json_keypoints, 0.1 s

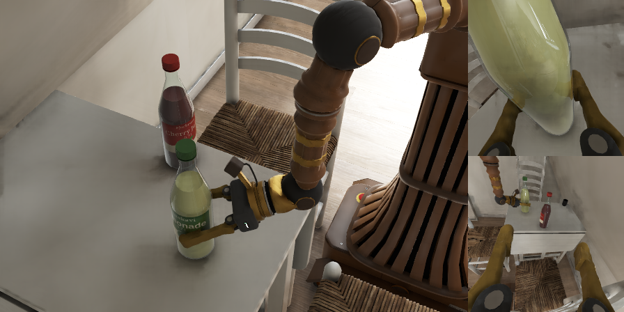R 418 30 1143, 22 92 -33, 96 -26 -7, 100. L 399 665 873, 81 51 -30, 53 -85 0, 73. Camera 49 1150 1684, 32 -60 -74, -89 -46 -1
{"right": {"points": [391.5, -79.9, 1183.5, 360.1, 45.5, 1147.7, 475.7, 14.7, 1139.3]}, "left": {"points": [301.8, 604.1, 908.4, 423.6, 625.5, 872.6, 374.3, 704.2, 872.7]}}

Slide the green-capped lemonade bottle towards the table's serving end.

{"right": {"points": [391.4, -81.0, 1183.6, 360.1, 44.5, 1148.0, 475.7, 13.5, 1139.6]}, "left": {"points": [247.1, 587.5, 908.4, 363.3, 623.7, 871.9, 312.8, 690.3, 872.6]}}
